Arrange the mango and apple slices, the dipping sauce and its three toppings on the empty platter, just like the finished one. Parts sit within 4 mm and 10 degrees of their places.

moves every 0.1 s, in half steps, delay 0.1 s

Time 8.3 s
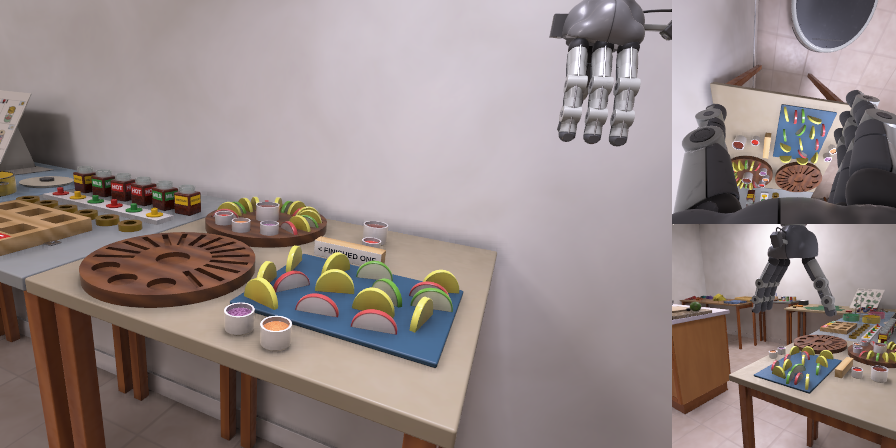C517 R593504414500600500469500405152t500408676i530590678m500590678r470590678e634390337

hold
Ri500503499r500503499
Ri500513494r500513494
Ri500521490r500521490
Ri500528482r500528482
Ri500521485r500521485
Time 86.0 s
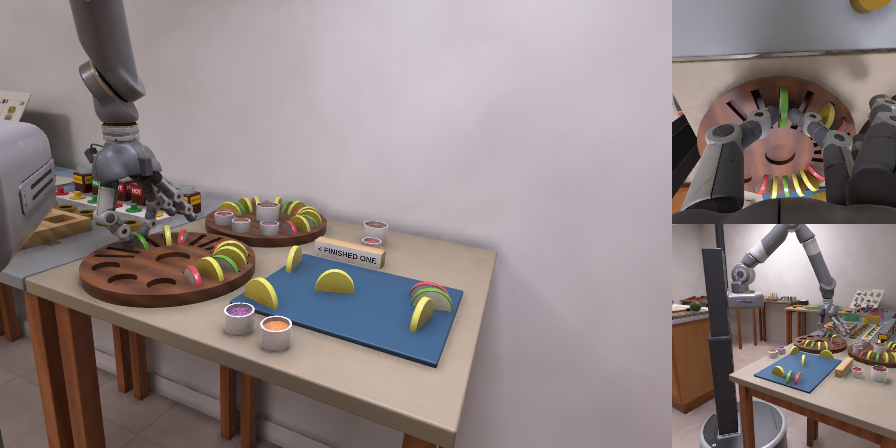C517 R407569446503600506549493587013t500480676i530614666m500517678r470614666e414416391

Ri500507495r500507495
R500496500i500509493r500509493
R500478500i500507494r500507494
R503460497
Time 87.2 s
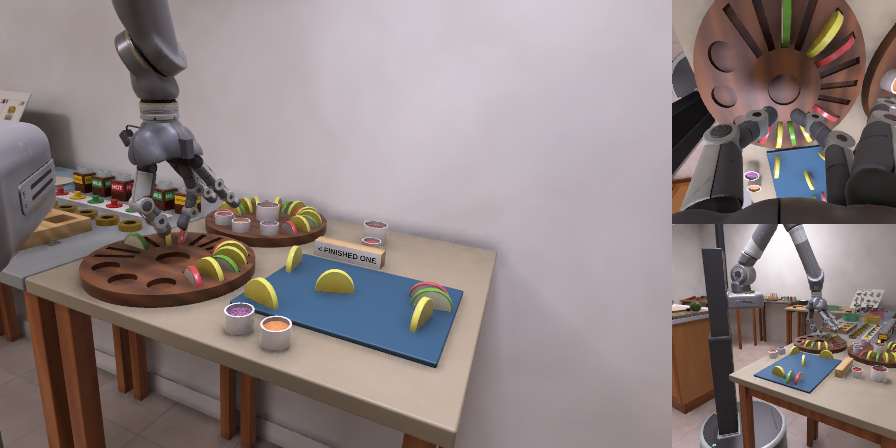C517 R438558427505600508553491584017t500479676i530619662m500519679r470621660e429402374

R607500430501508498500i500503497
R605500432i500503497
R603504435498506499500i500503497
R597510438498506499500i500504496
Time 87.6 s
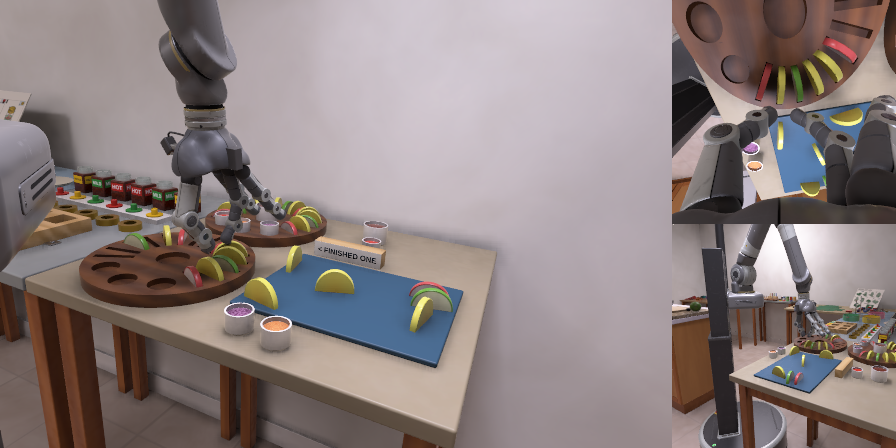C517 R461558411505600508557490581017t500479676i530616664m500519679r470621660e442400366

R573516454501504498500
R545522472i500506495
R519516487
hold
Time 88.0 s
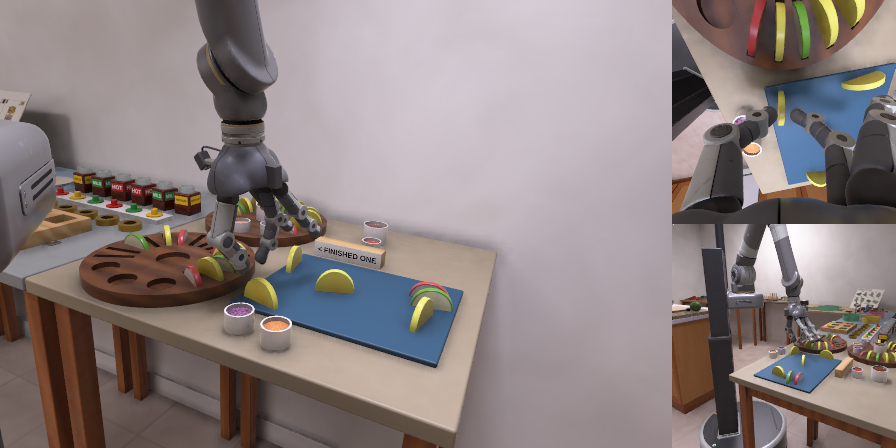C517 R472562404506599509559490580017t500479676i530617664m500519679r470621660e450402364

Ri500505496
Ri500505496
R500500500i500505496
Ri500505496
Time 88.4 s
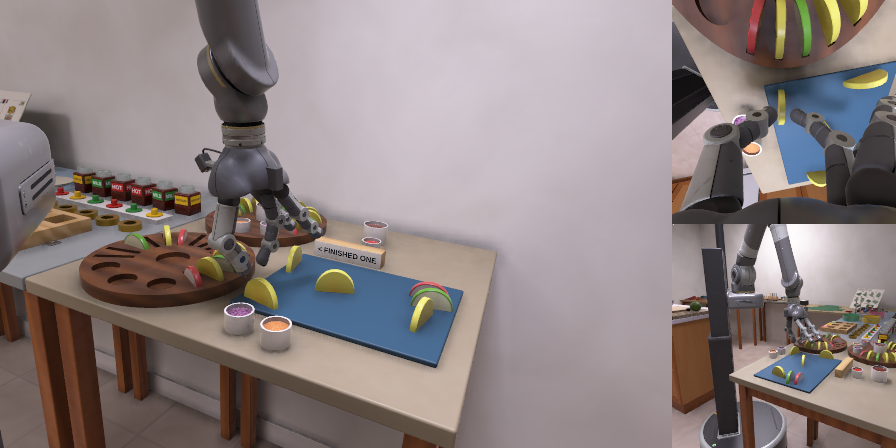C517 R472562404506599509559489580017t500479676i530622660m500519679r470621660e449402364

R500502500
R500516500
R502532501
R502538501i500502498
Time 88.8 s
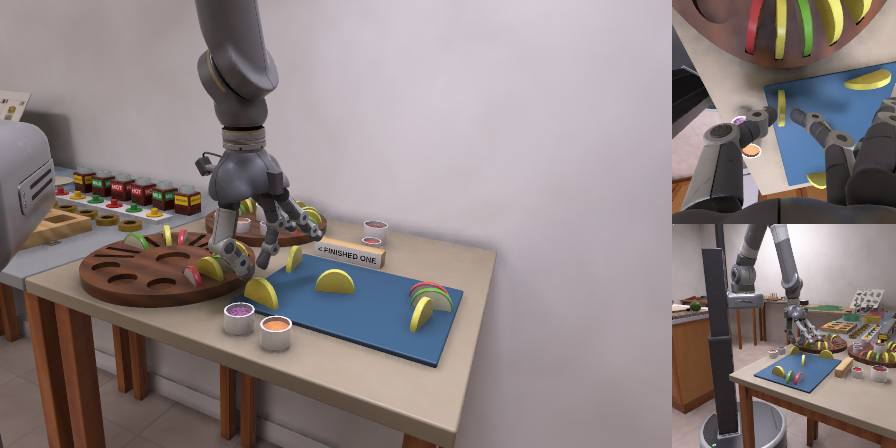C517 R472565404506599508559490580017t500479676i530623659m500519679r470621660e451404367

R500532500t500506500i500502498m500495500r500504497
R500518500m500494500
Rt500506500
Rt500506499m500494499
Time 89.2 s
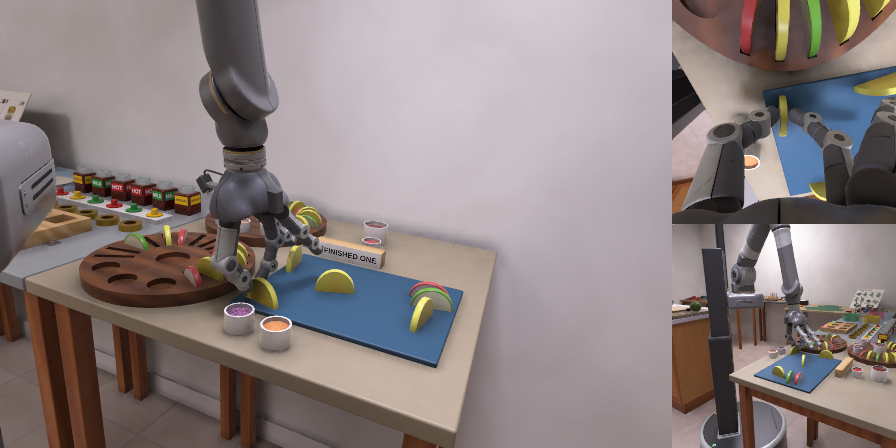C517 R472570404506599508559490580008t500483677i530622659m500515679r470624658e452407371

Rt500503499i500502498m500496499
Ri500499500m500495498r500496503
R500496500i500498501r500494505
R500480500i500498501r500493506
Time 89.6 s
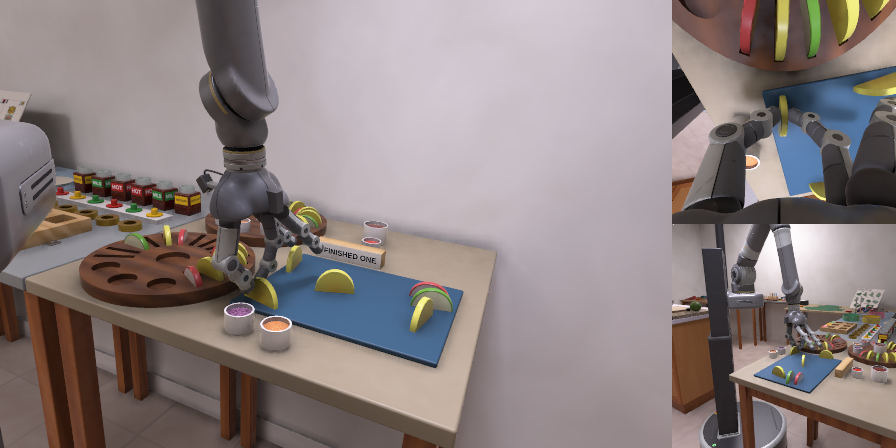C517 R472569405506599509559489580006t500484676i530618663m500514678r470621660e452407371

R498462499r500493505
R498446499i500502498r500494504
R497440500e483464449
R485448511e477472462
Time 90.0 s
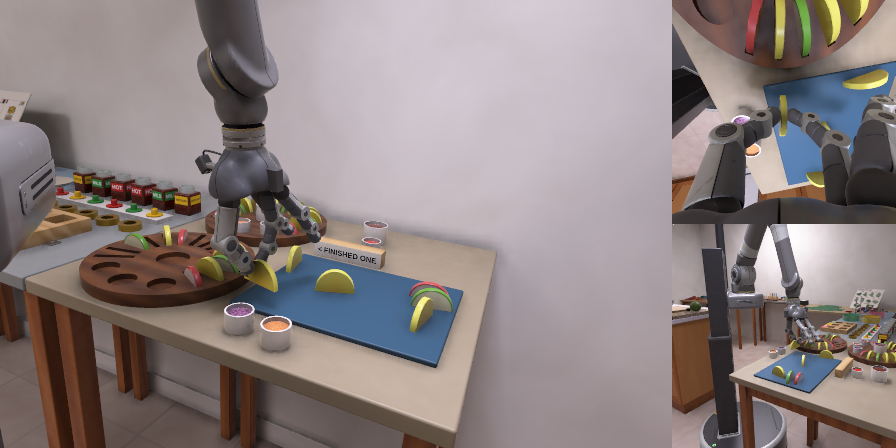C517 R472559405506599509559489580006t500484676i530613667m500513678r470614665e448400362

R468464525499502502500e469484487
R441480547499504502500e458494512
R420490566500506500500e451500529
R409496573498508499500e448506540
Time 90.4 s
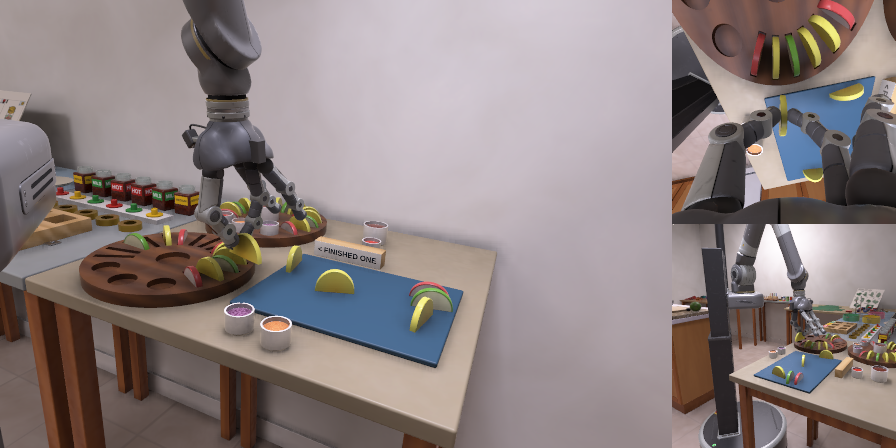C517 R460553414506599508561490579006t500484676i530613667m500513678r470613665e440398363

R407498573500508500500
R405500574500508500500
R407500573500508500500
R405500574502508501500
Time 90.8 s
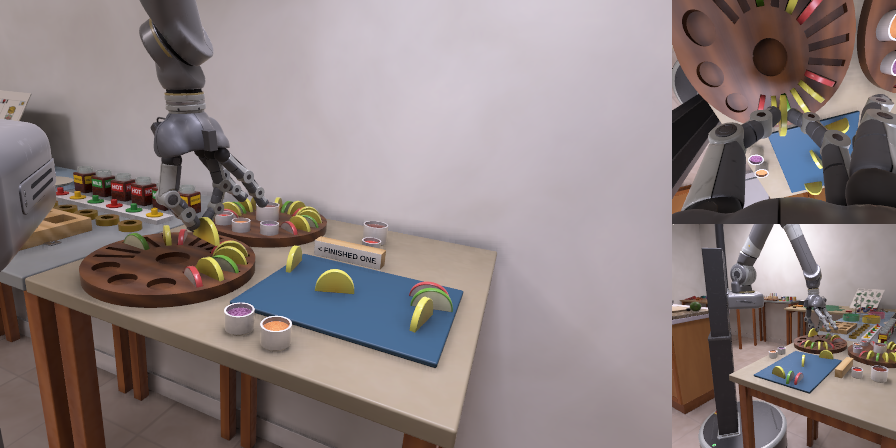C517 R440553431507599507566490574006t500484676i530613667m500513678r470613665e428401373

R407500573502508501500
R408500574502506501500
R409502573500506500500
R417510566500506500500
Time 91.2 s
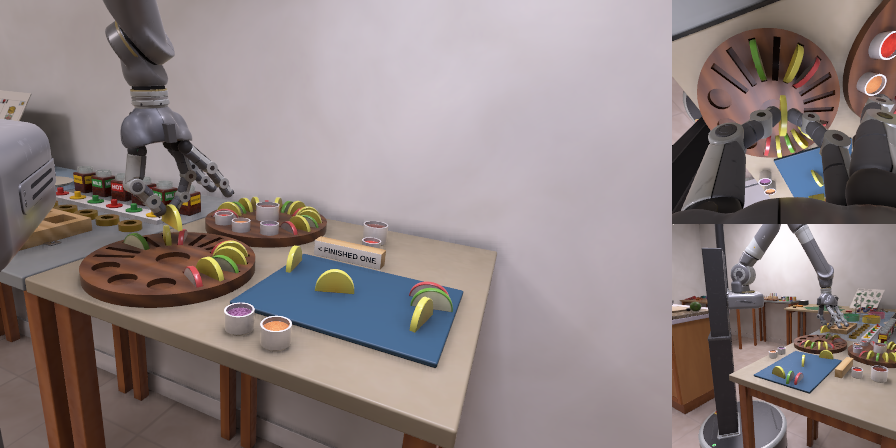C517 R419553447507600507570490571006t500484676i530613667m500513678r470613665e417407381

R429518555503504500500
R456530533
R481540513502500501500
R497544503
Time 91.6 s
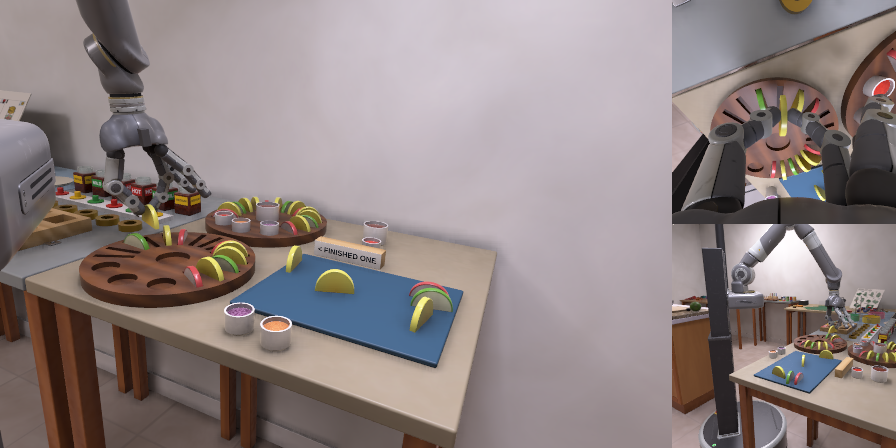C517 R409560455508599507572490569006t500484676i530613667m500513678r470613665e410414389

R502538501
R500522500
hold
R501500498
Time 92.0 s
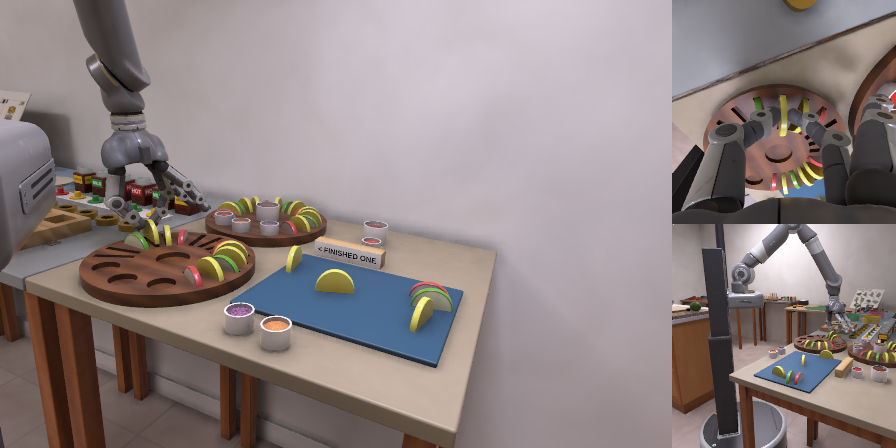C517 R409565455507599507571490569006t500484676i530613667m500513678r470613665e410417392

hold
hold
hold
R500502500497500497500
R501506498494500498500
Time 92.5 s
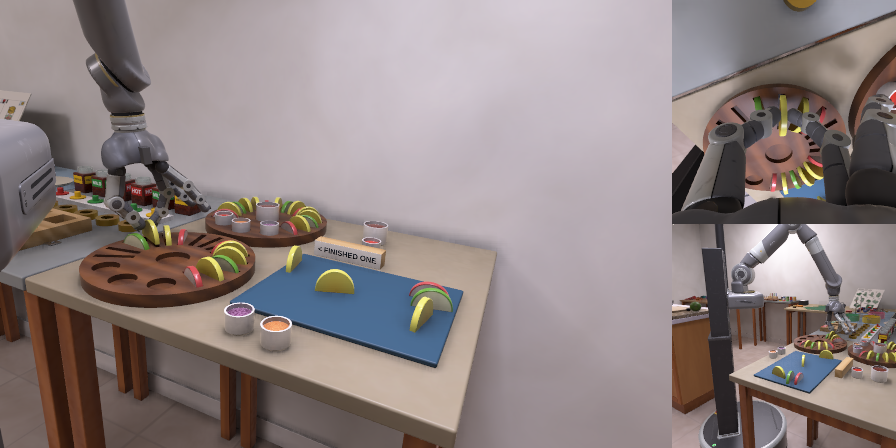C517 R409565455508599506571490569006t500484676i530613667m500513678r470613665e409417392

R500508500
R500508500
R501510498
R500512500
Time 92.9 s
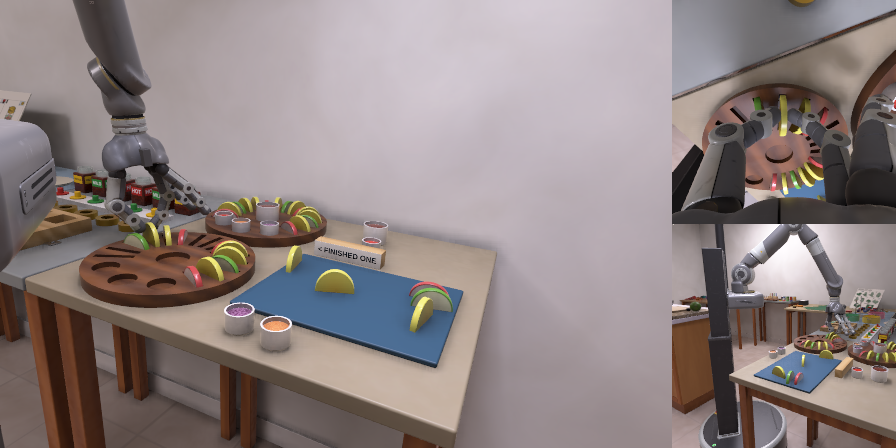C517 R409567455508600505571491569006t500484676i530613667m500513678r470613665e409419394

R499510502
R500506500i500504497m500497499r500500501
Rt500501500i500502499m500499500r500500501
Rt500499500i500501500m500501500r500499500
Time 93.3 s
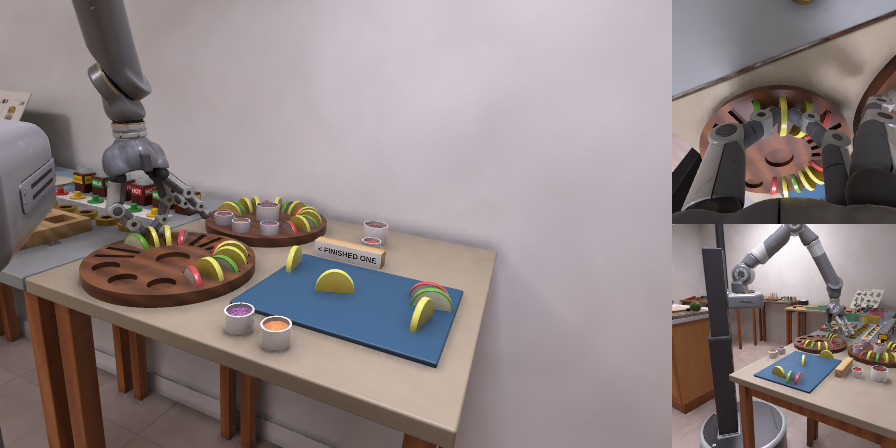C517 R409569455508600505571491569006t500484676i530613667m500513678r470614665e409420395

Rt500497500m500502500r500499500
Rt500496500m500504500
hold
Ri500502499m500502500r500502499
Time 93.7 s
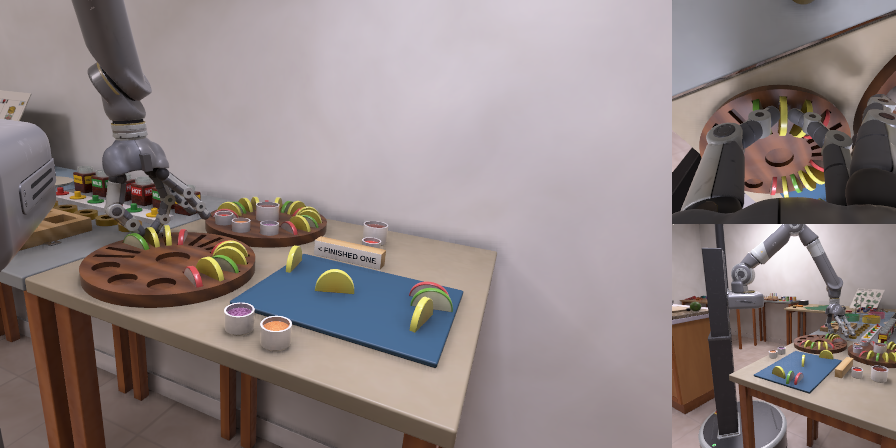C517 R409569455508600505571491569012t500481677i530612667m500517679r470613666e409420395

hold
R500496500t500496500i500503498m500503500r500502498
R500480500t500489500i500507495m500511500r500505496
R503462500t500481499i500508493m500519499r500507494e511478481
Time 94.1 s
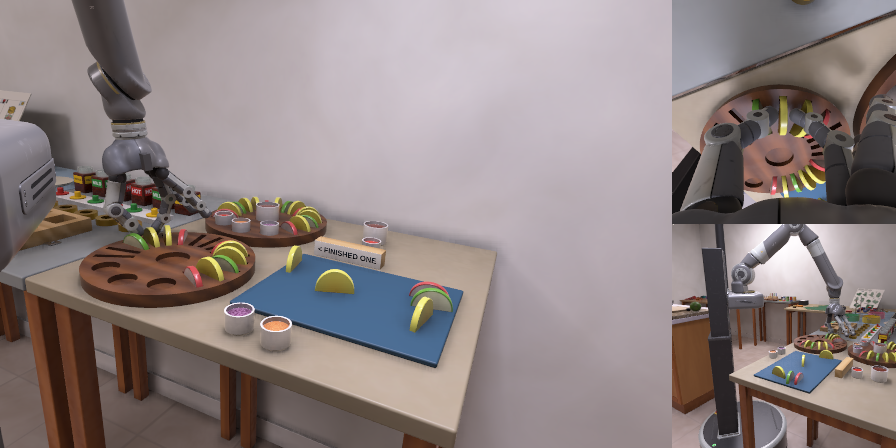C517 R409568455508600505571491569016t500479677i530615665m500518679r470615665e409419394

R515456495500502500500t500475499i500507494m500525499r500507495e518472476
R534462487500506500500i500506495r500506496e522472477
R568474476500510500500m500512500r500504497
R598486465499514502500i500502498m500505500
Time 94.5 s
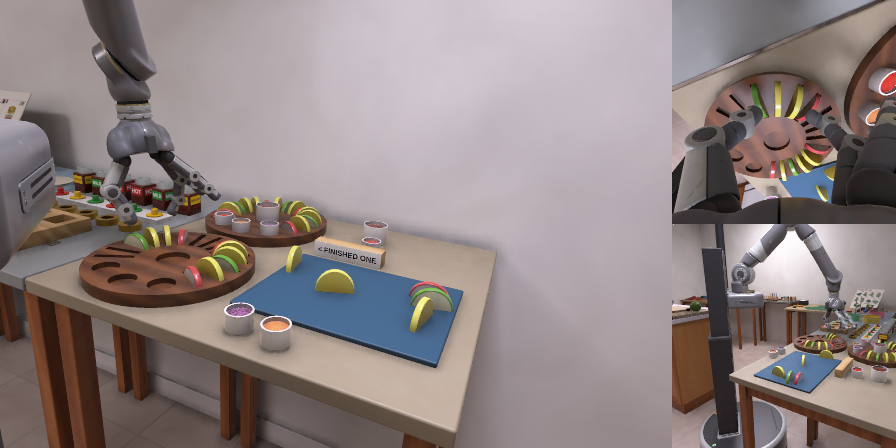C517 R417559452509599505574490566065t500455676i530624658m500543678r470624658e414412388

R613494460499518502500
R619500459499522502500
R616500460499524502500i500503497
R617500458499526502500
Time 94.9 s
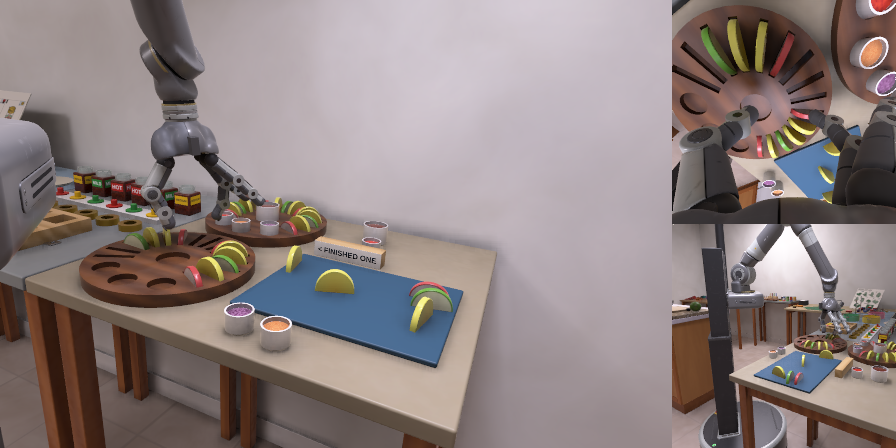C517 R442558443508600503584492554069t500453676i530621660m500545678r470624657e427409384

R617500458499528502500
R617500458499528502500
R619500459500528500500
R616500460500530500500i500504496
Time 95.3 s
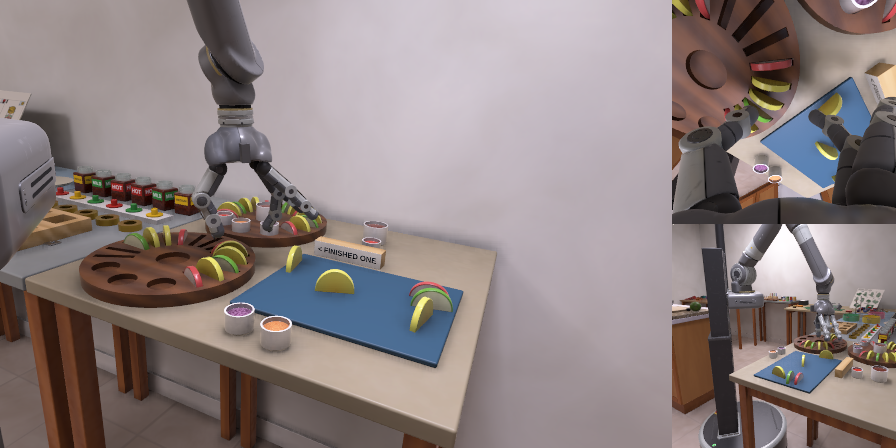C517 R468558434507600501594493535069t500453676i530622660m500545678r470624657e439409381

R617498458500530500500e561508481
R617498458500528503500e564510481
R619500459500528503500e561514484
R617500458500528500500i500503497e557516486
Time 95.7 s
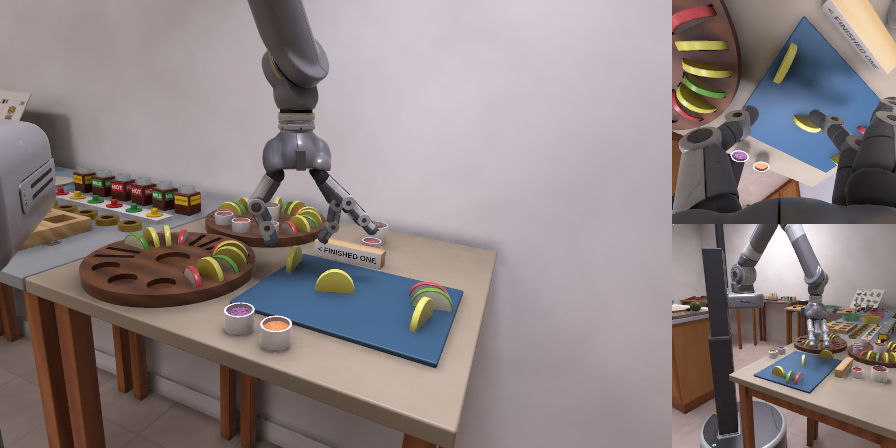C517 R494558424505600500599495513069t500453676i530622659m500545678r470624657e453411377

R616500460500528500500
R617500458502526501500
R617500458502524501500
R617500458500522500500
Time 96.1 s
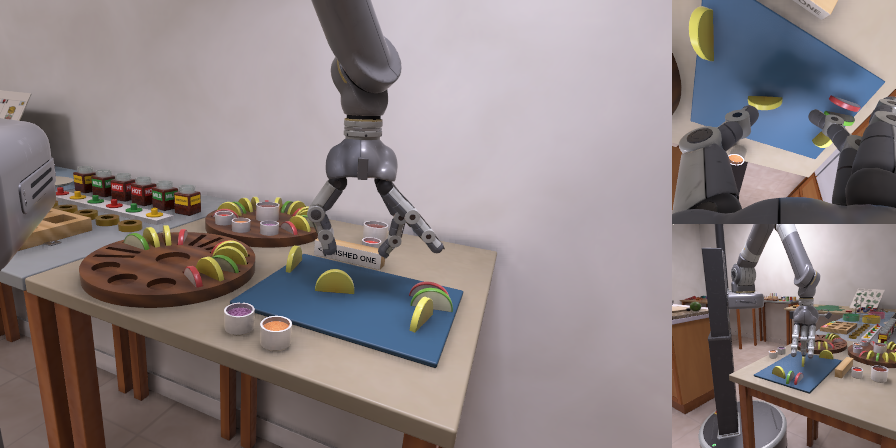C517 R520558415504600499600496493069t500453676i530621660m500545678r470624657e466416373

R613504460501520498500
R605508463501516498500
R579516472500512500500i500503497
R548520483
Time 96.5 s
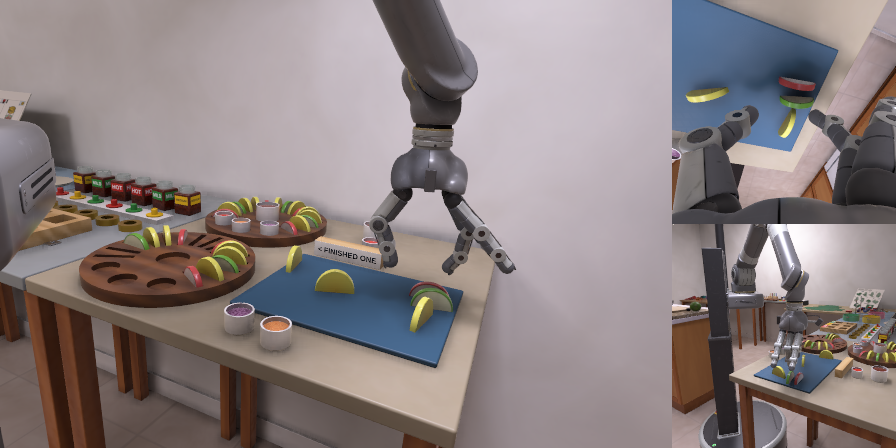C517 R542560407503600499598497480069t500453676i530621660m500545678r470624657e477424371

R519514493501502498500
R504504498i500503497
hold
hold
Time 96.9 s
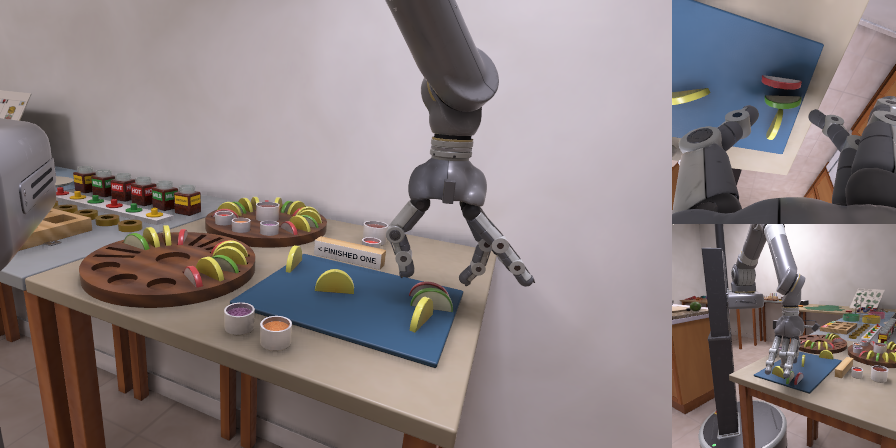C517 R545562406503600499598497479069t500453676i530620662m500545678r470624657e479426371

Ri500503497
hold
R500502500i500503497
R500514500i500503497
R500526500500498500500i500503497
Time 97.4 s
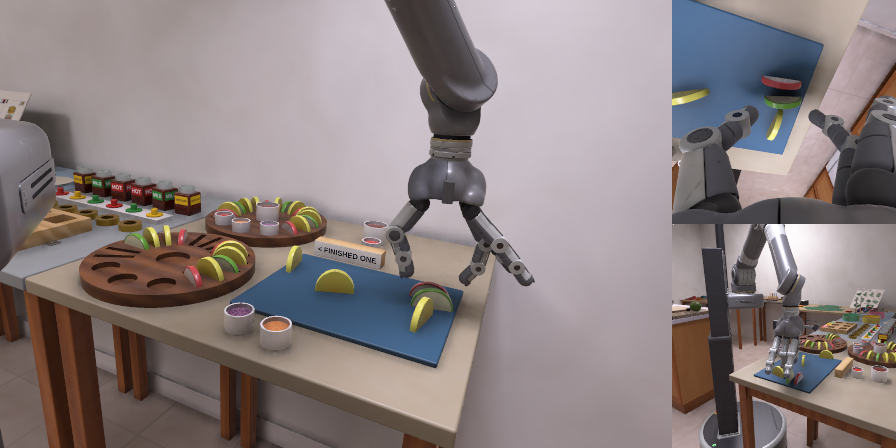C517 R545563406503600499598497479069t500453676i530617663m500545678r470624657e479427371

R500534500
R500538500
R500534500
R500526500i500506495
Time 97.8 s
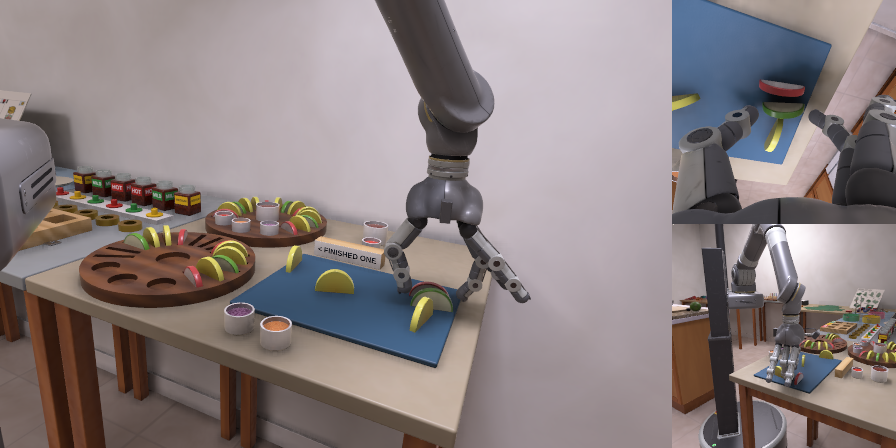C517 R545571406503600499598497480069t500453676i530615665m500545678r470624657e482431373

R500512500
hold
R500500500i500505496
Rt500505500i500507494m500495500
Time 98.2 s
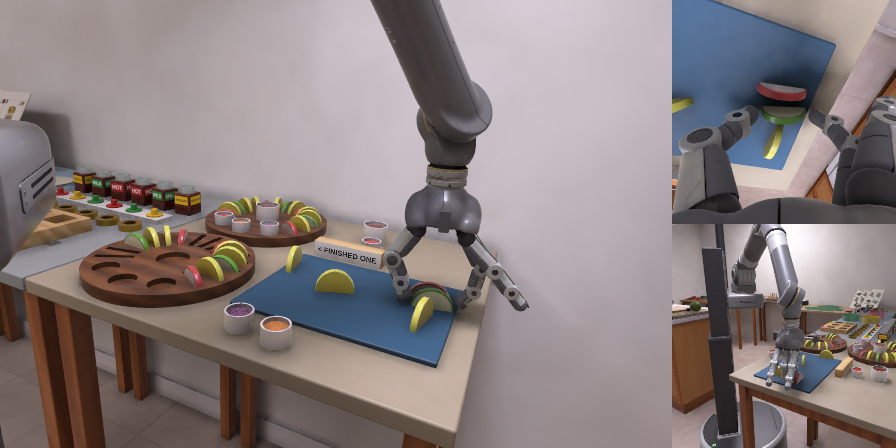C517 R545573406503600499598497480069t500453676i530619662m500545678r470624657e482432373

hold
Rt500505500
Rt500505500m500495500
Rt500505500m500495500
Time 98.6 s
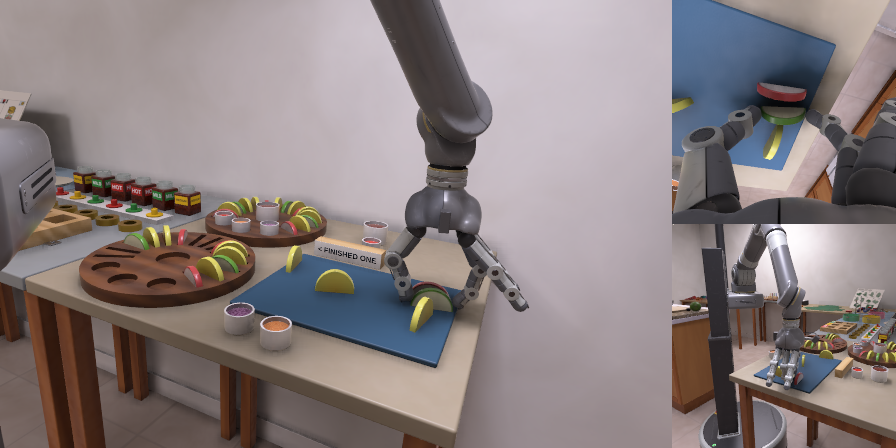C517 R545573406503600499598497480058t500458676i530625657m500540678r470624657e483432373

Rt500505500m500495500
Rt500501500m500499500
Rt500502499i500498502m500496499r500496503
R494494500t500503499i500496504m500495499r500494505
R487484502i500495504r500493506
R475482508t500503500i500496504r500494505
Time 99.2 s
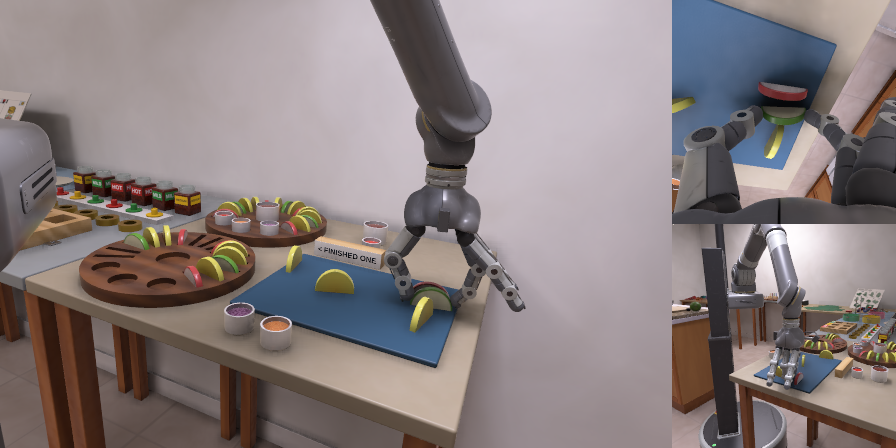C517 R544571406503600499598497480056t500459676i530621660m500538678r470620661e481431373

R456490512i500497503r500494504
R454504514i500495504r500496503e482486506
R469516508i500497502r500497502
R487518502i500499500
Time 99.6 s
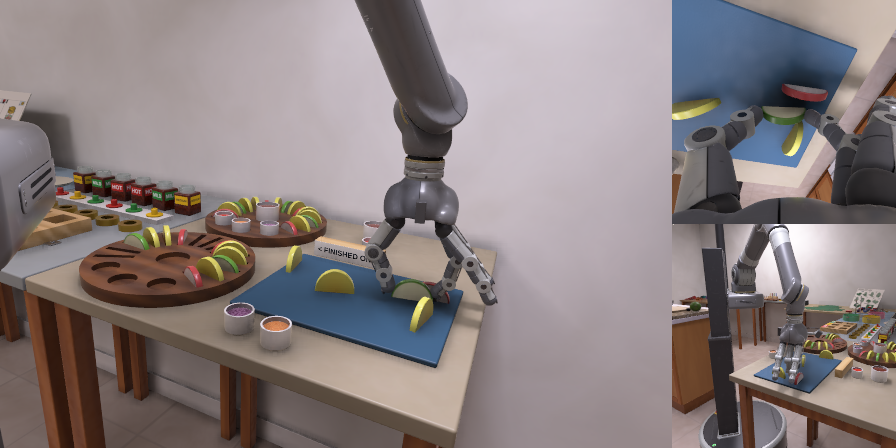C517 R535572409504600499598496480056t500459676i530614666m500538678r470614665e478428375

hold
R499500502
hold
hold
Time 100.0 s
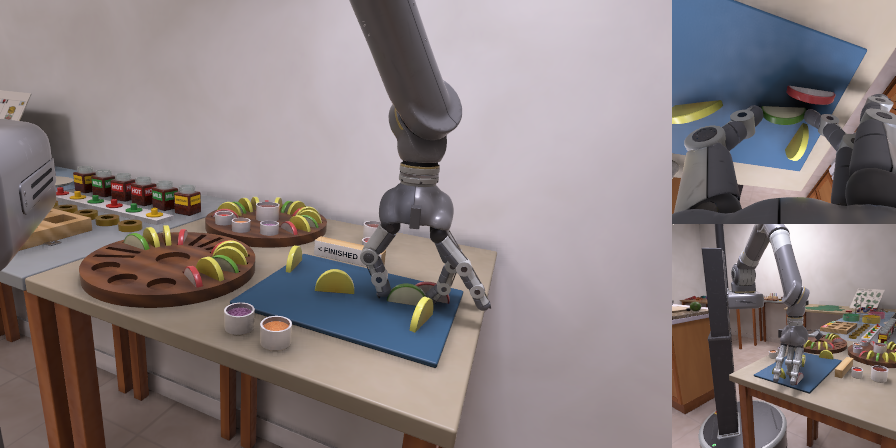C517 R535573409503600499598497480056t500459676i530612667m500538678r470613666e478429375

hold
Rt500501500i500503498m500498500
Rt500499500i500501500m500499500
Rt500498500m500502500
Rt500497500m500503500
Rt500496500i500498501m500504500
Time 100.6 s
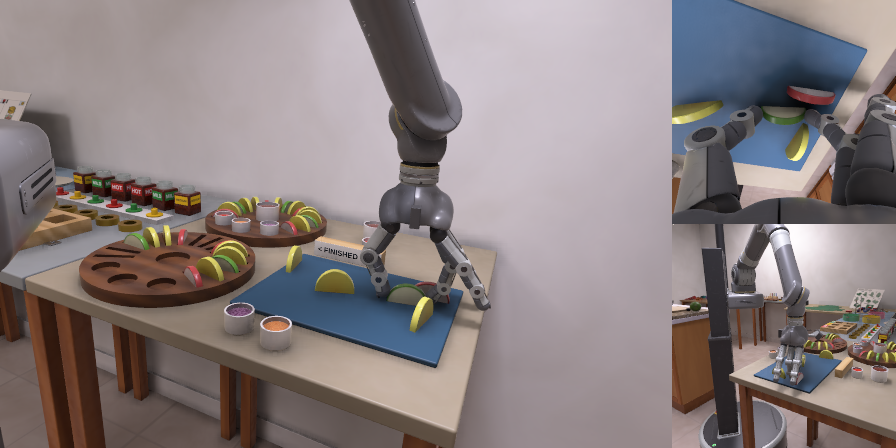C517 R535573409503600499598497480058t500458676i530612667m500539678r470613666e478429375

Rt500493500i500503498m500506500r500503498
Ri500508494r500507495
Rt500496500i500510492m500504500r500509493
Ri500508493r500508494
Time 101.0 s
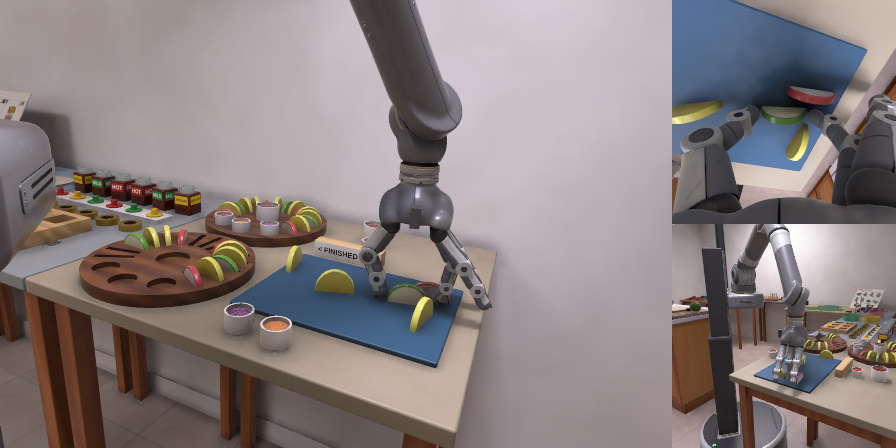C517 R535573409503600499598497480069t500452676i530617664m500545678r470617663e478429375

Rr500505495
R500490500t500509500i500506495m500491500r500504497
R500472500t500512500m500488500
R498456499500494500500t500512500m500488500
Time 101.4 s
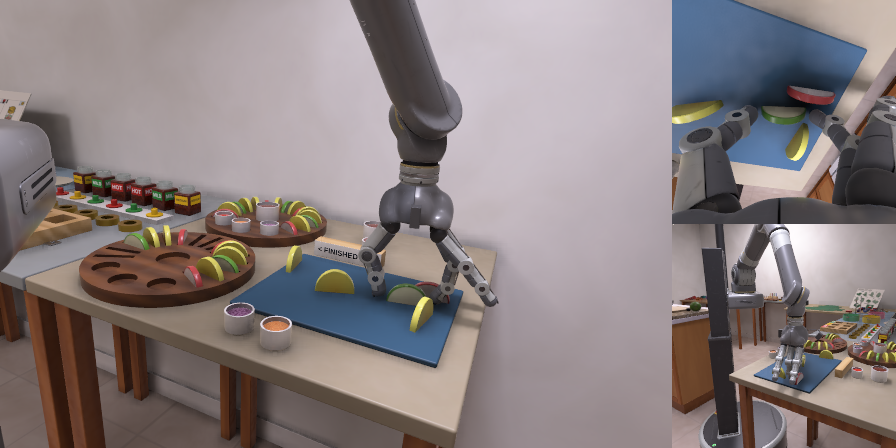C517 R535571409503600499598497480065t500455676i530621661m500543678r470624657e477427374

R498452499500486500500t500512500m500488500
R500462500498470499500t500512500m500488500
R500478500500448497500t500513500m500488500
R500488500500432497500t500513500m500489500
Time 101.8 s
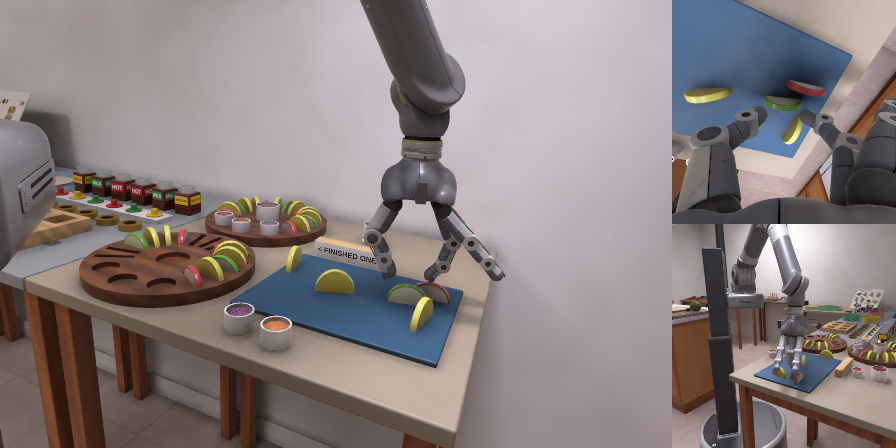C517 R535562409504600500600496498036t500468676i530624658m500528678r470625657e475422370

R501492498500426497500t500503499i500499500m500496499r500498502
R498494499501428498500t500503500i500501499m500497500r500499500
R498494499501436498500t500502499i500501499m500497499
R501494498501448498500t500504499i500501499m500496499r500497502
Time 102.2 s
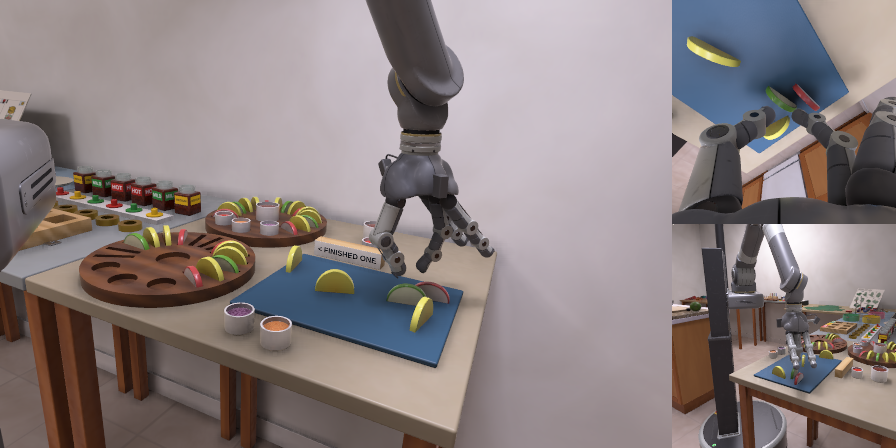C517 R535561409506600503586493550022t500476676i530621660m500521678r470623658e478420363

R501498498501462498500t500501500i500503497m500499500r500503497
R500500500501466498500t500502500i500501499m500498500r500503497
R500504500501456498500i500504496m500500501r500507494e522504471
R501506498503444500500i500503497m500498500r500505496
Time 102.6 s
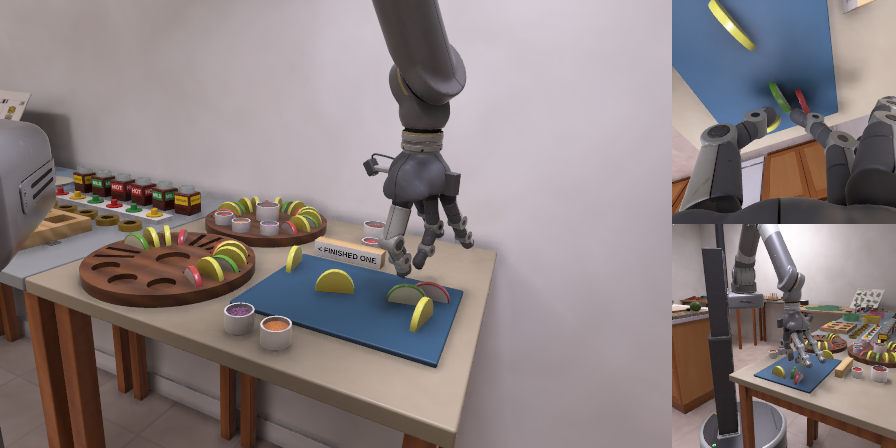C517 R535560409506600506566492575017t500478675i530620661m500518677r470619662e481420358

R501508496503436500500i500505496m500500501r500506495
R501506498503442500500i500503497
R500506500503456500500m500501500
R500504500501474498500i500505496
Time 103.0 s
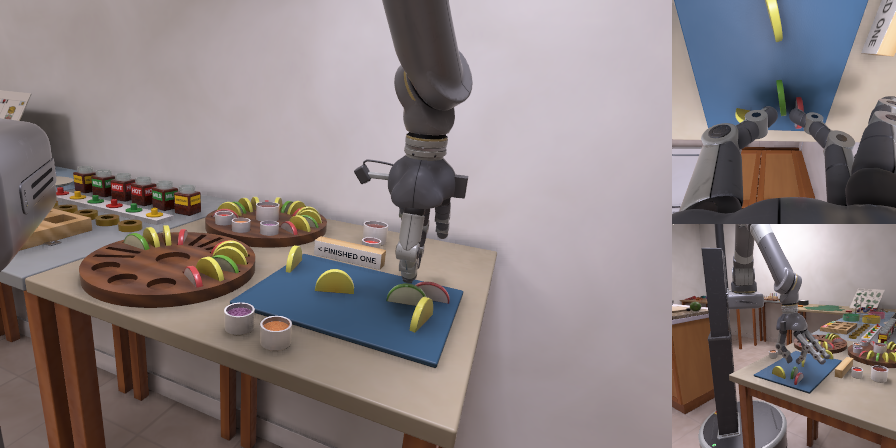C517 R535562408503600509527490596016t500479675i530620661m500518678r470624658e487422351

R500502500500490500500i500505496
hold
hold
R498500499
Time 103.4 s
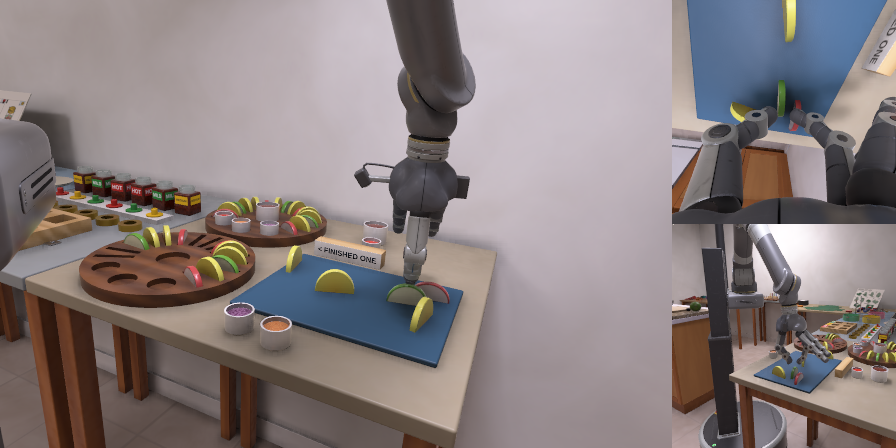C517 R535562408502599510519490598016t500479675i530624658m500518678r470624658e488422351

hold
hold
R500516500500502500500
R498532499
R497536500500502500500
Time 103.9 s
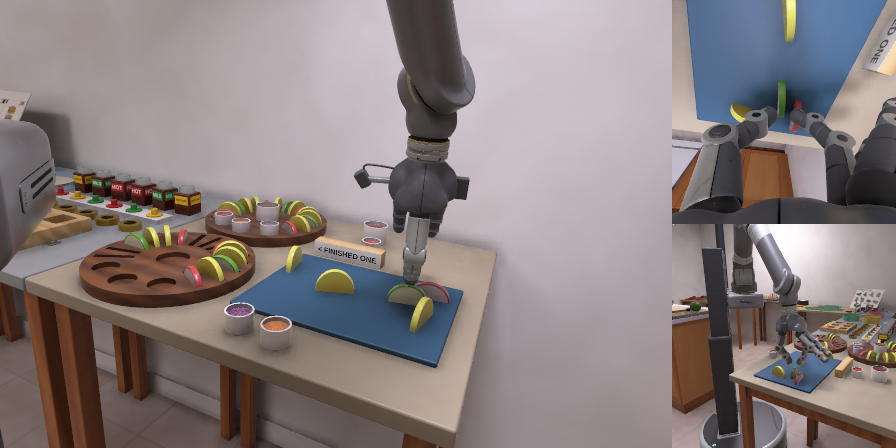C517 R535565408502599510520490597016t500479675i530624657m500518678r470624658e489424352

R500528500t500503500m500496500
R500516500t500504500
Rm500496500
Rt500504500m500495500
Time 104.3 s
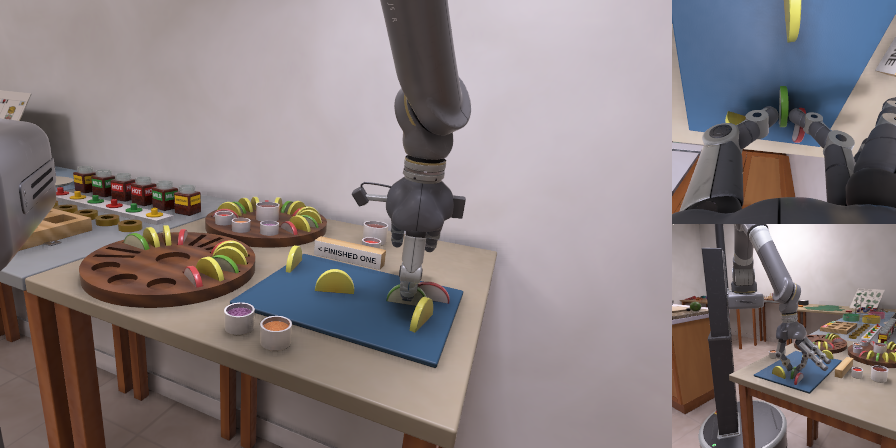C517 R535570408502599510521490597011t500481675i530624657m500515678r470624658e490426353

Rt500504500
Rm500499500
Rt500501499i500499501m500497498r500499500
Ri500497503m500496498r500497502
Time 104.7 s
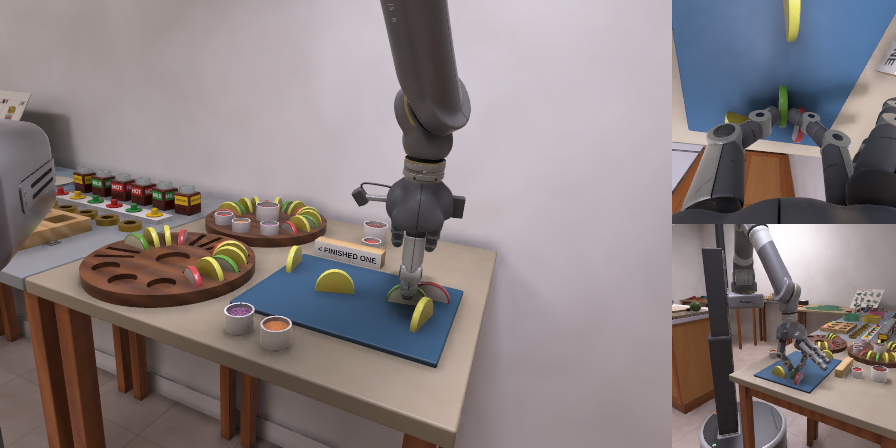C517 R535570408502599510521490597007t500484676i530624657m500514679r470624658e490426353

R500498500t500502499i500496504m500494498r500496503
R500480500i500495504m500495499r500499501
R500458500
R498442499
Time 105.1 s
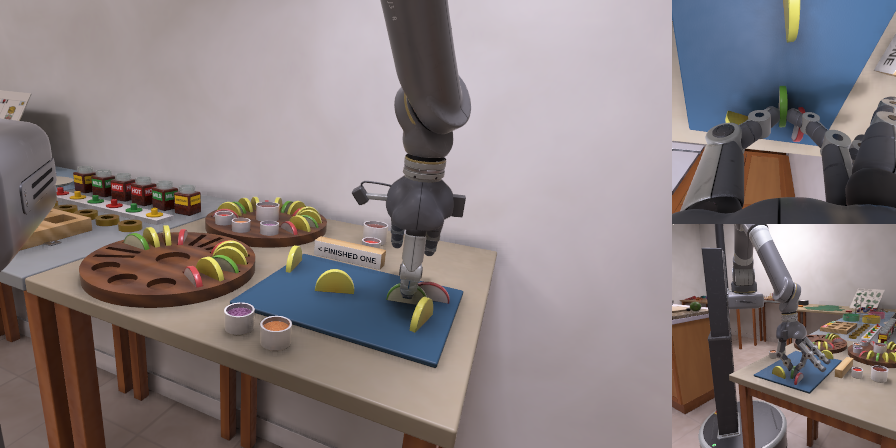C517 R535567409502599510521490597006t500483676i530618663m500513678r470616664e488424352

R493438502500496500500i500501499m500496499r500501499
R470448514500490500500
R441464529500482500500
R413482547500472500500
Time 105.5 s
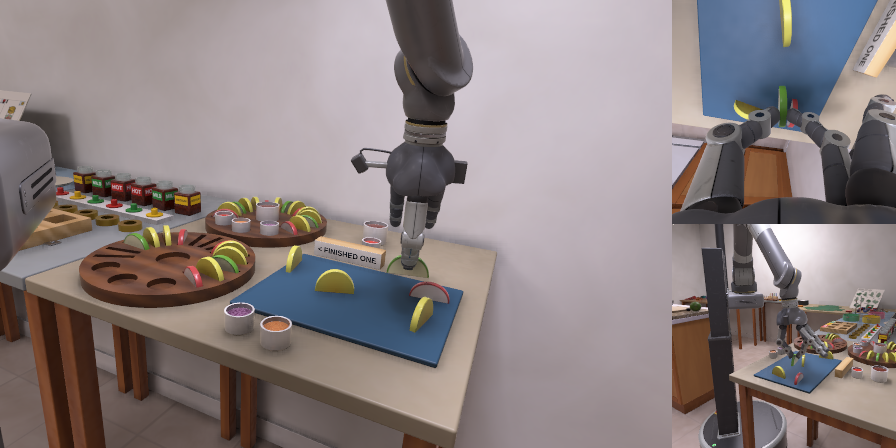C517 R530555411502599511515489598006t500483676i530614666m500513678r470616665e482416350

R397492556499464502500
R388498557499456502500
R388498557500452500500
R385500557500448500500e482498524
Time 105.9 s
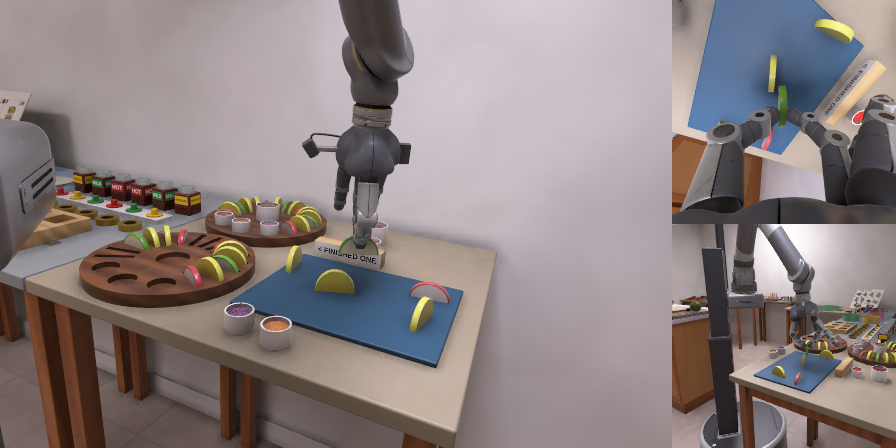C517 R508553423499599510486490598006t500483676i530614666m500513678r470615665e475413356

R387500559499446502500
R390500558499444502500
R388500557502444501500
R385500557502446501500
